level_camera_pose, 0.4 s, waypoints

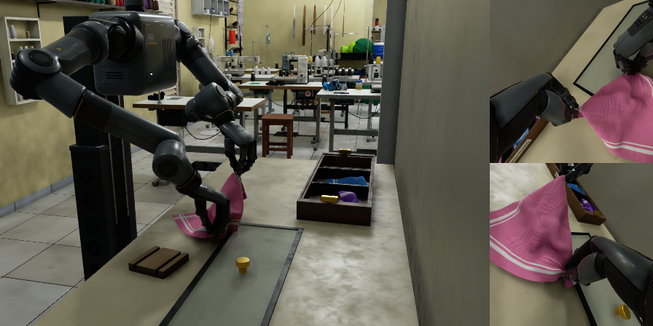R -88 462 1092, 0 100 1, 90 -1 43, 0, tips 17 42 124, 24 56 124, 6 54 125, -13 49 121. L -20 360 1273, 1 100 2, -81 0 59, 0, tips 16 -39 123, 24 -52 125, 6 -50 124, -13 -48 120. Base. Camera 501, 0 26 97, 100 1 0
R478616523500600501590499543000t500500500i500500500m500500500r500500500 L495590568501600502419500559000t500500500i500500500m500500500r500500500 B500500500

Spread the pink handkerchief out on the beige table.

R486615533500600500591500542000t503520492i499491497m500492496r500500499 L506595580501600501419500558000t503482492i499511495m500505497r500499500
